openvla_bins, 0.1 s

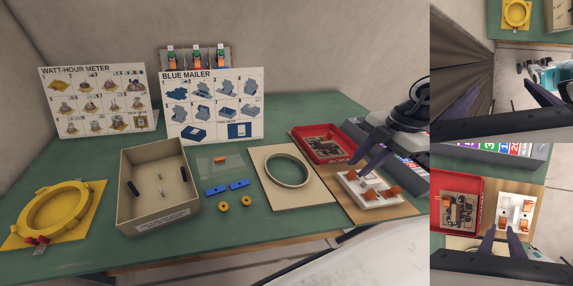R 450 76 500, 0 72 70, 15 69 -71, 31. L -499 190 -82, 0 72 69, 94 -24 25, 128. Base. Head -20 44. Camera 492, 0 -72 -69

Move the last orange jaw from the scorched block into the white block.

130 116 132 128 128 128 62 128 128 128 128 128 128 255 128 128 128 128 128
